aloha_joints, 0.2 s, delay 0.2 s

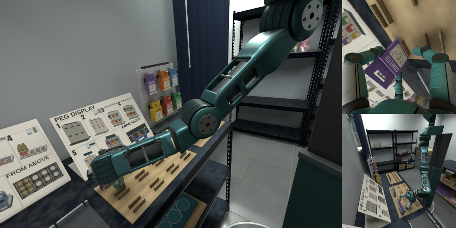R joints -86 45 36 -66 -90 -46, 294 553 56, 53 31 -79, -78 55 -31, 78, tips 0 -48 152, 38 22 152, -43 25 153. Torso joints 693. Base. Camera -236 462 462, 88 -31 -37, -37 -92 -11
[-1.503, 0.792, 0.634, -1.152, -1.567, -0.794, 0.53, 0.000, -0.048, 0.152, 0.038, 0.022, 0.152, -0.043, 0.025, 0.153, 0.693, 0.000, 0.000, 0.000]

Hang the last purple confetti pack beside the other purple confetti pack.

[-1.502, 0.780, 0.683, -1.152, -1.582, -0.828, 0.31, 0.000, -0.034, 0.150, 0.024, 0.014, 0.149, -0.026, 0.015, 0.150, 0.693, 0.000, 0.000, 0.000]
